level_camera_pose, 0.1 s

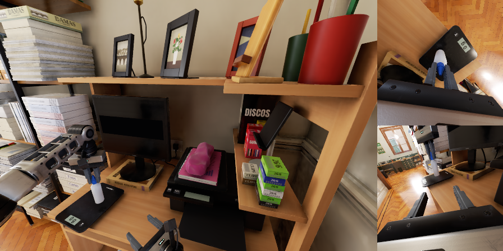R -152 463 313, -77 14 62, 62 0 78, 64. L -388 410 471, 0 100 0, -97 0 -24, 18. Camera 1316, 0 34 94, 100 0 0
R462616328423514562562500578064 L403603368500600500403500476018

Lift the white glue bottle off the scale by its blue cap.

L413599361500600500400500495011
